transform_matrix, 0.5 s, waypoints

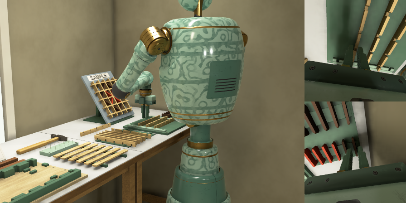R 484 -292 46, 4 -8 -100, 47 -88 9, 16. L 402 73 54, 0 1 -100, -88 -47 0, 12. Base. Camera -1448 1176 569, 83 -52 -20, -53 -85 0
right matrix: 0.879 0.475 0.045 0.484 0.477 -0.875 -0.080 -0.292 0.001 0.092 -0.996 0.046; gripper: 0.016
left matrix: 0.468 -0.884 -0.001 0.402 -0.884 -0.468 0.005 0.073 -0.005 -0.001 -1.000 0.054; gripper: 0.012
base: 0.000 0.000 0.000

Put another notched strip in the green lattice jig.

right matrix: 0.879 0.475 0.045 0.484 0.477 -0.875 -0.081 -0.292 0.001 0.093 -0.996 0.046
left matrix: 0.447 -0.895 0.005 0.421 -0.895 -0.447 0.007 0.260 -0.004 -0.008 -1.000 0.062; gripper: 0.016
